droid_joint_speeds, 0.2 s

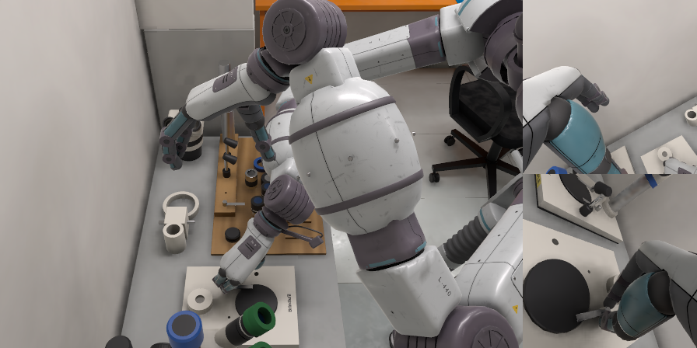R joints 86 14 -87 100 -155 68 -143, 686 210 900, 32 -16 -93, 65 76 9, 0, tips 22 44 153, 24 72 156, 9 55 82. L joints 101 51 -41 112 67 -108 45, 675 267 1347, 0 0 -100, -100 0 0, 119, tips 22 14 152, 30 -130 154, 6 -130 154. Torso joints 498. Base. Camera 618 868 1893, 0 -71 -70, -100 1 0

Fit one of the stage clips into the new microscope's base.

[-0.01, 0.00, -0.01, 0.00, -0.01, -0.01, 0.00, 1.00, 0.000, 0.000, 0.000, 0.000, 0.000, 0.000, 0.000, 0.000, 0.000, 0.00, 0.00, 0.00, 0.00, 0.00, 0.00, 0.00, 0.00, 0.000, 0.000, 0.000, 0.000, 0.000, 0.000, 0.000, 0.000, 0.000, 0.000, 0.000, 0.000, 0.00]
